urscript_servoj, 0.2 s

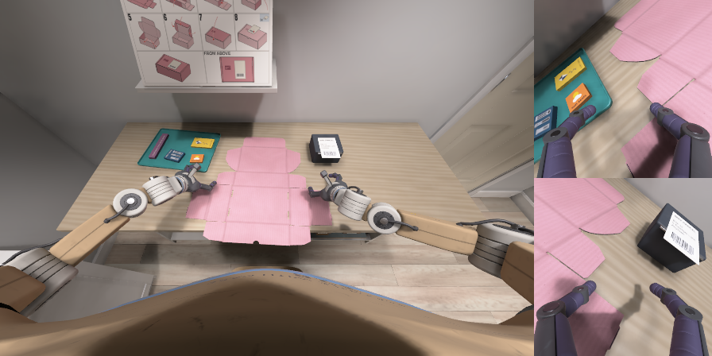R joints 32 40 -77 100 11 -53 128, 466 -214 873, 73 8 -68, 42 -84 35, 78, tips 0 -47 146, 0 47 147. L joints 15 35 -36 92 -17 -36 110, 500 255 872, 70 -21 -69, -56 -76 -34, 79, tips 0 47 146, 0 -48 147. Torso joints 615. Base. Head 0 56. Camera 87 1 1472, 56 0 -83, 0 -100 0
servoj([0.5532, 0.6926, -1.3521, 1.7469, 0.1945, -0.9279, 2.2340]) # right
rq_move(97) # right
set_thumb([0.000, -0.047, 0.146]) # right
set_index([0.000, 0.047, 0.147]) # right
servoj([0.2599, 0.6091, -0.6224, 1.6014, -0.2966, -0.6332, 1.9273]) # left
rq_move(96) # left
set_thumb([0.000, 0.047, 0.146]) # left
set_index([0.000, -0.048, 0.147]) # left
set_torso([0.615])
set_base([0.000, 0.000, 0.0000])
set_head([0.0025, 0.9780])

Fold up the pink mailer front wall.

servoj([0.5143, 0.7571, -1.3913, 1.8315, 0.2768, -0.9136, 2.1729]) # right
rq_move(94) # right
set_thumb([0.000, -0.049, 0.147]) # right
set_index([0.000, 0.048, 0.147]) # right
servoj([0.1161, 0.6457, -0.6359, 1.7718, -0.1539, -0.7166, 1.8920]) # left
rq_move(90) # left
set_thumb([0.000, 0.051, 0.146]) # left
